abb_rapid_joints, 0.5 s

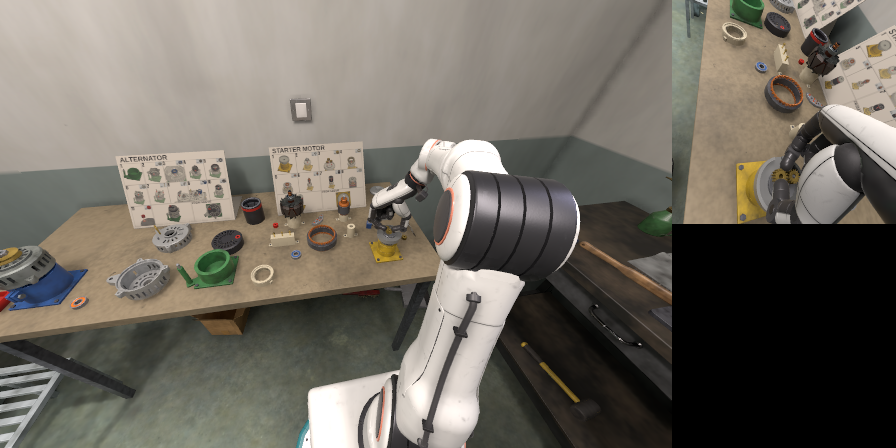R joints 25 13 97 5 79 -110, 560 -142 120, -12 -15 -98, 59 78 -20, 6, tips 24 45 155, 26 81 157, 9 64 89, -14 61 80, -32 60 72. Torso joints 430. Base. Camera 24 141 655, 74 -13 -66, -17 -98 0
MoveAbsJ [25.1,13.2,96.8,4.9,79.4,-110.4], vmax, fine, tool0;
g_MoveTo 5.7;
Set_thumb [24.3,45.5,155.3];
Set_index [26.2,80.8,157.3];
Set_middle [9.5,64.1,89.3];
Set_ring [-14.3,61.3,79.6];
Set_little [-31.6,59.5,72.4];
Set_torso [430.0];
Set_base [0.0,0.0,0.0];

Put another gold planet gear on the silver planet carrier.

MoveAbsJ [25.1,13.7,97.7,5.9,77.7,-110.6], vmax, fine, tool0;
g_MoveTo 0.0;
Set_thumb [25.3,54.4,151.8];
Set_index [27.7,72.6,152.9];
Set_middle [9.4,64.1,89.2];
Set_ring [-14.5,61.7,79.3];
Set_little [-31.0,59.5,72.4];
